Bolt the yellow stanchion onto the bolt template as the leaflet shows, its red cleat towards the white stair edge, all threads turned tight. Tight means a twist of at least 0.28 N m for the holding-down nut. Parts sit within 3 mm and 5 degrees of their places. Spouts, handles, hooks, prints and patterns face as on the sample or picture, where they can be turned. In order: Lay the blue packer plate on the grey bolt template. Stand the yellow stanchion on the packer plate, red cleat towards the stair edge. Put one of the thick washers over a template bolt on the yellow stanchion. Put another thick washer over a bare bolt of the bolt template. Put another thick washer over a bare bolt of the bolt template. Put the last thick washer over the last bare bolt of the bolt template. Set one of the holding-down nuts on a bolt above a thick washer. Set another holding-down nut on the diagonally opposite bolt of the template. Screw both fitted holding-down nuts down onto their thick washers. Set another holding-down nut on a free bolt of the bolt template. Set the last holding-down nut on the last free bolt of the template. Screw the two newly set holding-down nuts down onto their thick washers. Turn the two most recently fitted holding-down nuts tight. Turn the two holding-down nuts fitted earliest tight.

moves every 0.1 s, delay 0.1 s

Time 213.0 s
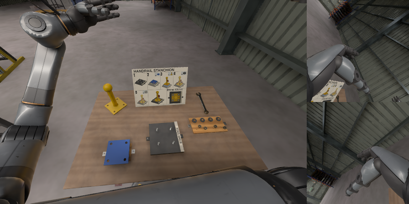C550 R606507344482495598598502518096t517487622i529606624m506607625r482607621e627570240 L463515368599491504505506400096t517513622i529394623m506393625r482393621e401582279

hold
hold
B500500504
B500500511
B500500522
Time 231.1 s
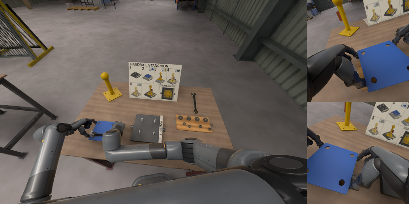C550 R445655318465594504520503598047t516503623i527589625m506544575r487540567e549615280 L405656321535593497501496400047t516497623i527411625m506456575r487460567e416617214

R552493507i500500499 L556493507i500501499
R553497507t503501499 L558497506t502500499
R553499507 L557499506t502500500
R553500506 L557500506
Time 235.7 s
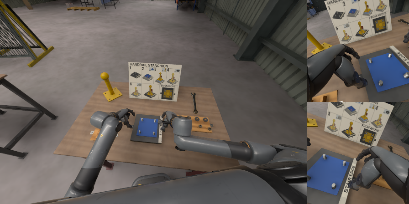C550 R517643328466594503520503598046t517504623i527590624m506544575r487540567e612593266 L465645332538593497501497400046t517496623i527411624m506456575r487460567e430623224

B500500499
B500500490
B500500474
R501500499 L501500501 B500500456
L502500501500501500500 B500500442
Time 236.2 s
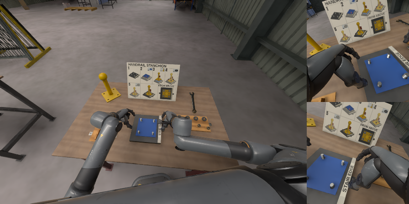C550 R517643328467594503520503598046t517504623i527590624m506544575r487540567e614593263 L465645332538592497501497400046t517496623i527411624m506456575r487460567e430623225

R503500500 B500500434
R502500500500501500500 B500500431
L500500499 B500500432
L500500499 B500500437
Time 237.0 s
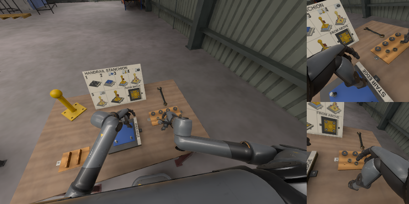C550 R518643327466594504520503598046t517504623i527590624m506544575r487540567e612593265 L465645332538593497500497400046t517496623i527411624m506456575r487460567e429623224

R497499500 L497500500
hold
R500500500500499500500
hold
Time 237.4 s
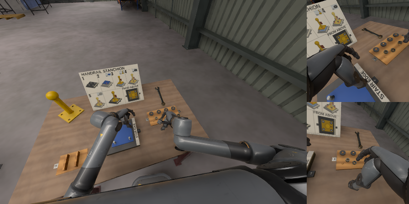C550 R517643327467594504520503598046t517504623i527590624m506544575r487540567e612594266 L465645332538592497500497400046t517496623i527411624m506456575r487460567e430623224

R501500500
hold
hold
Lt500501500i500499500
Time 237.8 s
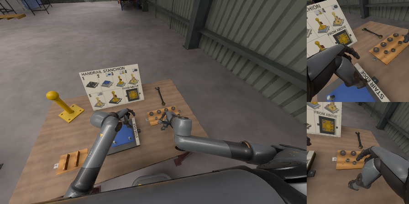C550 R517643327466594503520503598046t517504623i527590624m506544575r487540567e612593266 L465645332538592497500497400046t517496623i527411624m506456575r487460567e429623224

Lt500503500i500496500m500500508
Lt500509501i501492501m500492528
Lt500513499i501486500m500465545
Lt500513498i501487499m500442540
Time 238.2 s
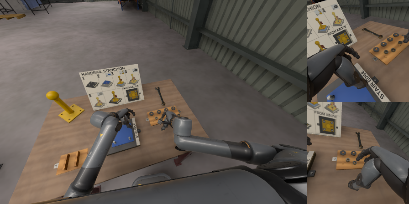C550 R517643327466594503520503598046t517504623i527590624m506544575r487540567e612593266 L465645332538592497500497400056t517502624i528405625m506455593r487460567e429623224

Li501492498m500452523
Lm500469504
Lm500485500
Lt500501500
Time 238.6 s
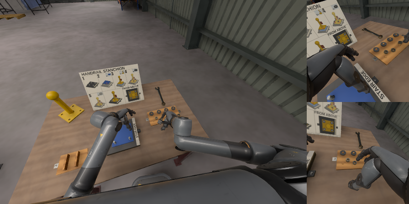C550 R517643327466594503520503598046t517504623i527590624m506544575r487540567e612593266 L465645332538592497500497400096t517512622i529394623m506400625r487460567e429623224

R501500501 L496499500501499499500t500496502i500505501m500501500
R504500504501499500500 L475492504504494494500
R507499508502499501500 L453484508508488489500
R512498514504499504500 L442480509510485489500
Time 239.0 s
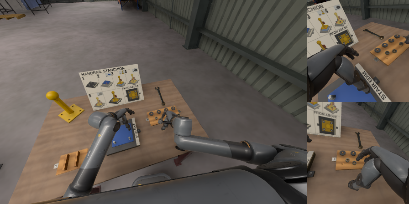C550 R518643329466594504519503598046t517504623i527590624m506544575r487540567e613592265 L458643333543590503506501400094t517509623i529399624m506398625r487460567e428622220

R517498522507498507500 L441480508510485492500
R525498531509497510500 L443480509509486496500
R533498539511497512500 L444480510508487499500
R537497542511496509500e511484489 L444480510507488501500
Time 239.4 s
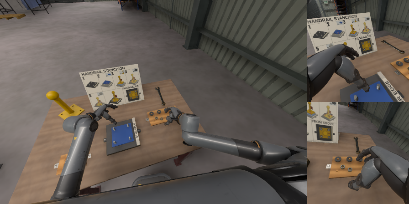C550 R527642340455589512516494599046t517504623i527590624m506544575r487540567e619585260 L433634338549583526528513405092t517508623i529399624m506399625r487460567e425621216

R538497542511495505500e507488495 L444480509507488502500
R538495543511495501500 L443480509506488503500
R539496542511496499500 L443480509505488505500
R539496541510496496500 L444479510505489506500
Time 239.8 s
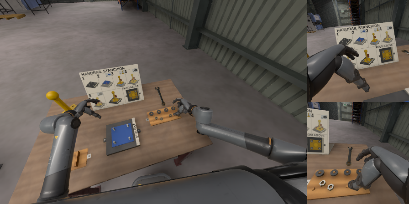C550 R543640359449583522509479597046t517504623i527590624m506544575r487540567e621582259 L408625342540582541543523413092t517508623i529399624m506399625r487460567e421620219

R539497540510495494500 L445479510504489506500
R539495540510495491500 L445480510503489507500
R537495536508496491500 L445480510503489507500
R523497522505497494500 L444480510502490507500
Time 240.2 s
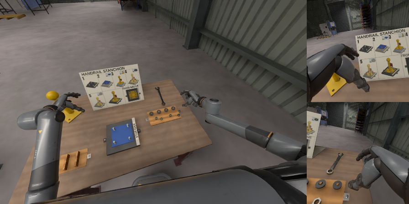C550 R560639376456584531499465594046t517504623i527590624m506544575r487540567e620582264 L384616346525582551554532422092t517508623i529399624m506399625r487460567e414617226

R508499507 L444480510501490507500
L444480510500489507500
L445481510498489507500
L449483510496490506500
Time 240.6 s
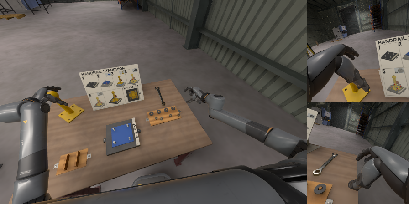C550 R564638380458585532496463593046t517504623i527590624m506544575r487540567e619582264 L359607351509583554562538431092t517508623i529399624m506399625r487460567e406612236

L456485510495491505500
L467488508497492504500
L478492505499495503500
L489496502
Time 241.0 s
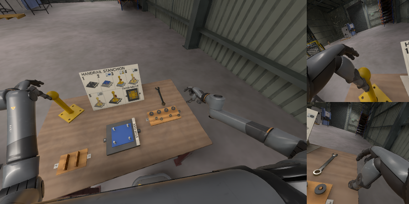C550 R564638380458585532496463593046t517504623i527590624m506544575r487540567e619582264 L342602354498586550567539437092t517508623i529399624m506399625r487460567e400606244

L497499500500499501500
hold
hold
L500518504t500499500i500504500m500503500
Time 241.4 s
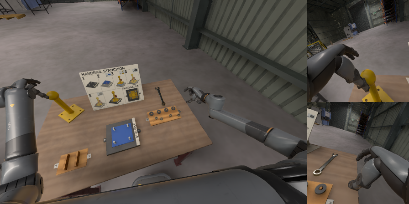C550 R564638380458585532496463593046t517504623i527590624m506544575r487540567e619582264 L340601355496586550567539438092t517508623i529399624m506399625r487460567e400606245

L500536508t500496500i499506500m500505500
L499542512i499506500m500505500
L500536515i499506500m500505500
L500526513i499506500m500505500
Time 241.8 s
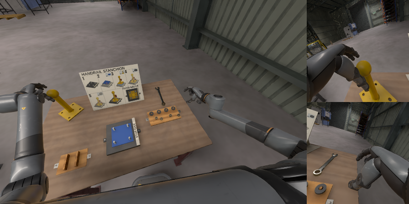C550 R564638380458585532496463593046t517504623i527590624m506544575r487540567e619582264 L339614359496586550567539438085t517505623i528403624m506403625r487460567e404608247

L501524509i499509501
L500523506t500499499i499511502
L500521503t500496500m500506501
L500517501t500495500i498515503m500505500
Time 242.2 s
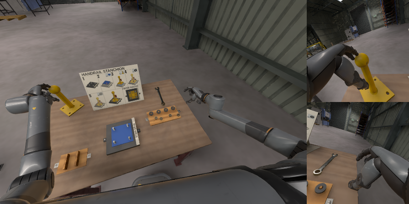C550 R563638380458585533496462593046t517504623i527590624m506544575r487540567e618583265 L339619362494585552567542439084t517503624i529399623m506406624r487460567e404609249

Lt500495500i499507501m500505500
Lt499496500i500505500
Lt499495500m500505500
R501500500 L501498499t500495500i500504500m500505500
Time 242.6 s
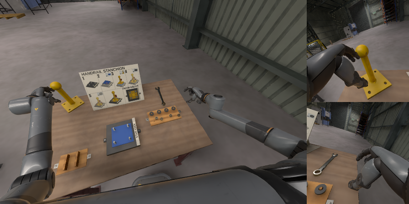C550 R564638380458585532496463593046t517504623i527590624m506544575r487540567e619582264 L339621362496586550567539438068t517497624i527413625m506411625r487460567e405608249

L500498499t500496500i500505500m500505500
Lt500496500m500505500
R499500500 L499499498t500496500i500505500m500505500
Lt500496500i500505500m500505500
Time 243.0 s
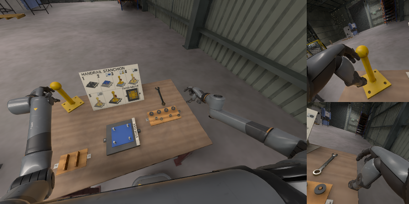C550 R564638380458585532496463593046t517504623i527590624m506544575r487540567e620582264 L340621361496586550567539437058t517492624i527418625m506417625r487460567e405608248

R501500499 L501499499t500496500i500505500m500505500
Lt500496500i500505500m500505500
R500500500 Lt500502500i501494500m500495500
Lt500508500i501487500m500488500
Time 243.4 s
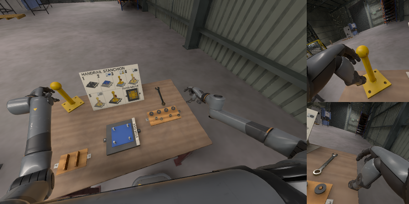C550 R564638380458585532496463593046t517504623i527590624m506544575r487540567e619582264 L340621361496586550567539437048t517488624i526424625m506422625r487460567e405608248

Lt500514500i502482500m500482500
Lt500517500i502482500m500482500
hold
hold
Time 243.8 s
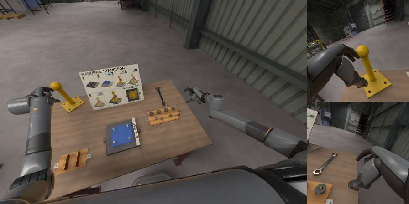C550 R564638380458585532496463593046t517504623i527590624m506544575r487540567e619582264 L340621361496586550567539437084t517504624i528402625m506403625r487460567e405608248

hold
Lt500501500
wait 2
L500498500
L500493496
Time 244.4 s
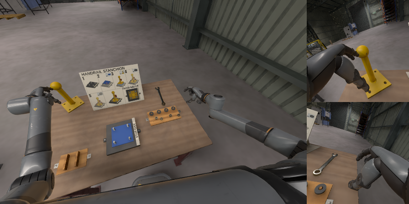C550 R564638380458585532496463593046t517504623i527590624m506544575r487540567e619582264 L340621361496586550567539437092t517508623i529399625m506399625r487460567e405608248

L501486492
L501477488
L501469485
L501462486
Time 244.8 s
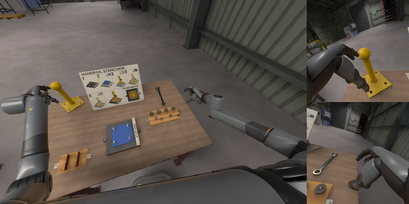C550 R564638380458585532496463593046t517504623i527590624m506544575r487540567e619582264 L340613358496586550567539438092t517508623i529399625m506399625r487460567e403608245

L501460489
L500474495
L500491499
hold
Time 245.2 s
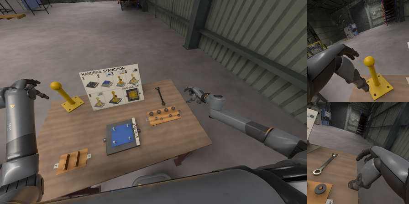C550 R564638380458585532496463593046t517504623i527590624m506544575r487540567e619582264 L340600354496586550568539438092t517508623i529399625m506399625r487460567e400606244

hold
hold
hold
L500501500
L499502501
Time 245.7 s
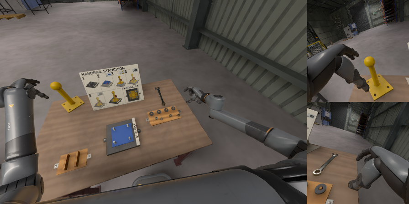C550 R564638380458585532496463593046t517504623i527590624m506544575r487540567e619582264 L340600354496586550567539438092t517508623i529399625m506399625r487460567e400606244

L498502501
L499501501
hold
hold
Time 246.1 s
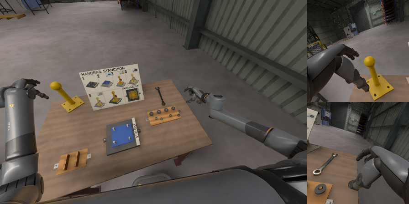C550 R564638380458585532496463593046t517504623i527590624m506544575r487540567e619582264 L340601354496586550567539438092t517508623i529399625m506399625r487460567e400606245

L491500521502500500500
L482500542503501500500
L480500548501500500500
L483501542499499500500
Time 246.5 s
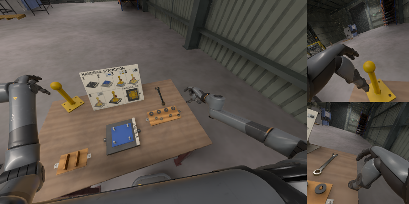C550 R564638380458585532496463593046t517504623i527590624m506544575r487540567e619582264 L334601368497585552567540438092t517508623i529399625m506399625r487460567e399599257

L488499530498499501500
L493497519
L496498508
hold
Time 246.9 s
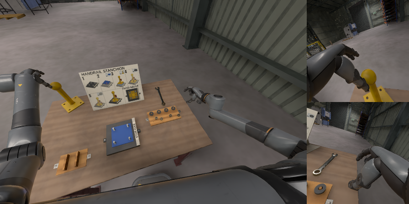C550 R564638380458585532496463593046t517504623i527590624m506544575r487540567e619582264 L330601377496586550567539437092t517508623i529399625m506399625r487460567e398592267

hold
L500500501
hold
L501502500t500499500i500502500m500502500
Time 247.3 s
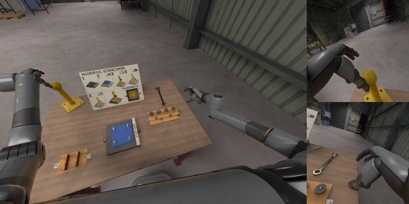C550 R564638380458585532496463593046t517504623i527590624m506544575r487540567e619582264 L330601377496586550567540438092t517508623i529399625m506399625r487460567e398592267

L502518502t500497500i500504500m500505500
L502534506
L501539511i500503500m500505500
L501534514i500503500m500505500
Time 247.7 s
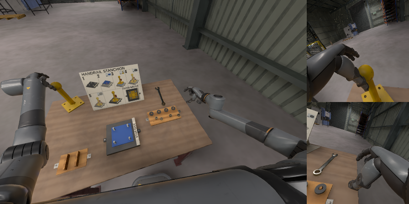C550 R564638380458585532496463593046t517504623i527590624m506544575r487540567e619582264 L331612380496586550567539438085t517506623i528404625m506404625r487460567e401593269

L500526512i500503500m500505500
L500517509t500504499i500503500m500505500
L500508505i500503500m500505500
Li500503500m500505500
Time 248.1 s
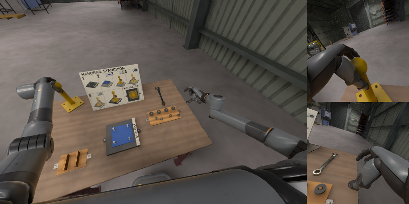C550 R564639380458585532496463593046t517504623i527590624m506544575r487540567e619582264 L331621384496586550567539437082t517507623i528407625m506410625r487460567e402590273

Li500503500m500505500
Li500503500m500505500
Li500503500m500505500
Li500503500m500505500
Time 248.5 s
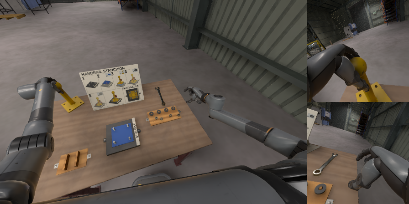C550 R564638380458585532496463593046t517504623i527590624m506544575r487540567e619582264 L331621384496586550567539438078t517508623i527411625m506416625r487460567e403590273

Li500503500m500505500
Li500503500m500505500
Li500503500m500505500
Li500503500m500505500
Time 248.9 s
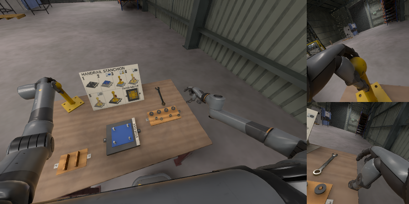C550 R564638380458585532496463593046t517504623i527590624m506544575r487540567e619582264 L331621384496586550567539438073t517509623i527415625m506422625r487460567e403590273

Li500504500m500505500
Li500504500m500505500
Li500504499m500500499
Li500505499m500500499
Li500505500
Li500505500
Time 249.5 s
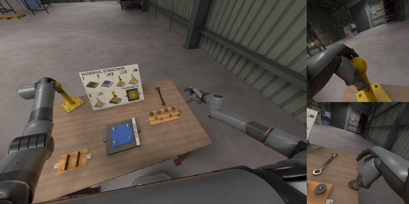C550 R564638380458585532496463593046t517504623i527590624m506544575r487540567e619582264 L331621384496586550567539438068t517509623i526423625m506425624r487460567e403590273

Li500504500m500500501
Lt500494501i500501500m500501500
Lt500483503i500506499m500506498r500500498
Lt501468503i499512498m500513496r500500497
Lt502458499i499519496m500518494r500500497
Lt502467497r500500497
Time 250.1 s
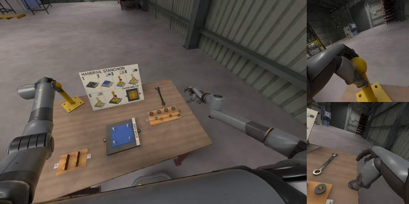C550 R564638380458585532496463593046t517504623i527590624m506544575r487540567e619582264 L331621384496586550567539438046t517491626i526427624m506429623r487460565e403590273

Lt502469495i499518496m500516495r500500497
Lt502471495m500517494r500500497
Lr500500497
Lr500500497
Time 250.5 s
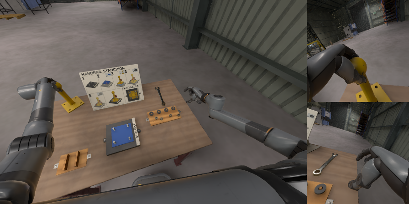C550 R564638380458585532496463593046t517504623i527590624m506544575r487540567e619582264 L331621384496586551567540438043t517489625i526428624m506430624r487460561e403590273

hold
L500499499
Lm500515494r500499498
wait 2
Lr500498499
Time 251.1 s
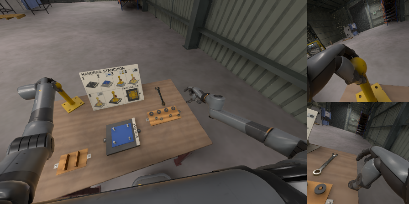C550 R564638380458585532496463593046t517504623i527590624m506544575r487540567e619582264 L331621384496586551567540438043t516490625i526429624m506431623r487458557e403590273

L499498500
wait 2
L500493499
L501486499
L504476497
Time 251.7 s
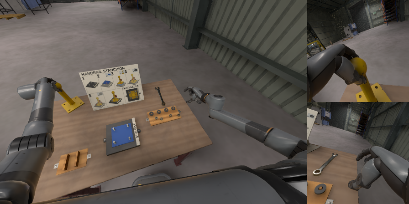C550 R564639380458585532496463593046t517504623i527590624m506544575r487540567e620582264 L331621384496586550567539438043t516490625i526429624m506431623r486457556e403591272

L509465491500501500500
L519465476500506500500
L528469461500510500500
L533481454500513500500
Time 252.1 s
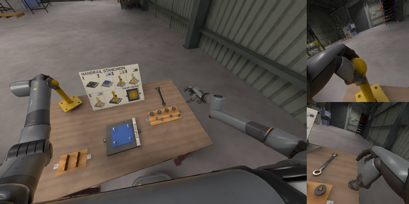C550 R564639380458585532496463593046t517504623i527590624m506544575r487540567e620582263 L336612377499587550564539434043t515491625i526429624m506431624r486457556e401598260

L533488455500515500500
L535495458500517499500
L537495460500520499500
L539492462500522499500
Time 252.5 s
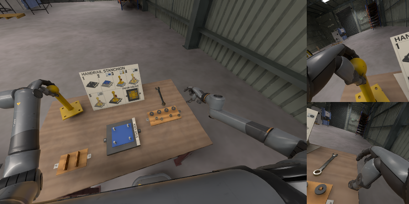C550 R564638380458585532496463593046t517504623i527590624m506544575r487540567e620582264 L351611360510587549548539422044t515491625i526430624m506431624r486457556e399605239

L541491464500524500500
L543490467500525500500
L544490470500526499500
L545489474500528499500
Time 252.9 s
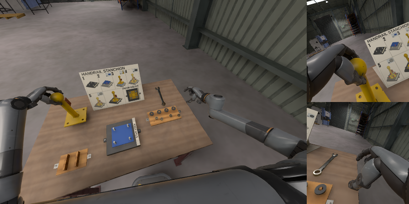C550 R564638380458585532496463593046t517504623i527590624m506544575r487540567e620582264 L368610346525587543518539410044t515491625i526430624m506431624r486457556e396605226

L546488477500529499500
L548487479500528499500
L549487480500528500500
L549487481500528500500
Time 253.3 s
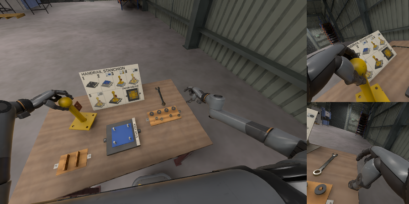C550 R564639380458585532496463593046t517504623i527590624m506544575r487540567e620582264 L388608337541587529481539410044t515491625i526430624m506431624r486457556e395603223

L549487482500527499500
L549488483500527499500
L550489483500527500500
L550489483500526500500
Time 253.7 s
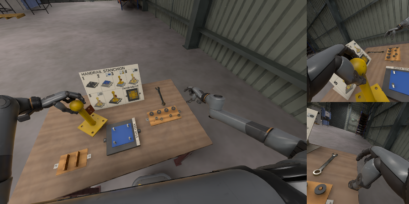C550 R564639380458585532496463593046t517504623i527590624m506544575r487540567e620582264 L409606329549587511448539424044t515491625i526430624m506431624r486457556e394603227

L550490482500526499500
L551491482500527499500
L551493482500527500500
R501499499 L549494484500527500500
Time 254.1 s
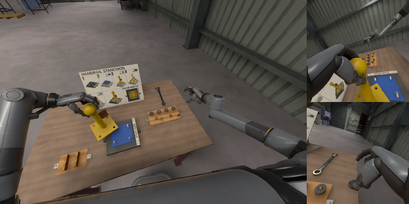C550 R564639380458585532496463593046t517504623i527590624m506544575r487540567e620582264 L431604322549587492423539450044t515491625i526430624m506431624r486457556e395603234

L545495485500526499500
L535494487500520499500
L524494490500514500500
L512494494500507500500
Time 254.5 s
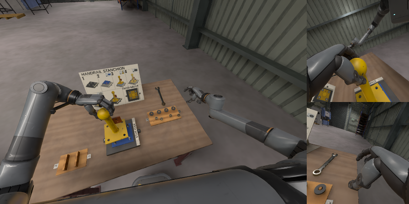C550 R564639380458585532496463593046t517504623i527590624m506544575r487540567e619582264 L447605315544586476411539478044t515491625i526430624m506431624r486457556e397603242

hold
hold
L499495499500500501500
hold
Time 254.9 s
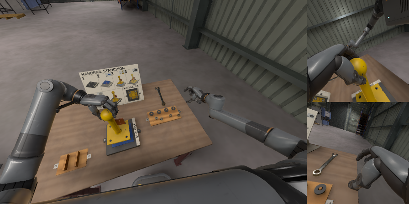C550 R564638380458585532496463593046t517504623i527590624m506544575r487540567e620582264 L449604315544586474410540481044t515491625i526430624m506431624r486457556e397603243

L503498500501499501500
L506501501501498501500
L507502500500498500500
L506502500500498500500
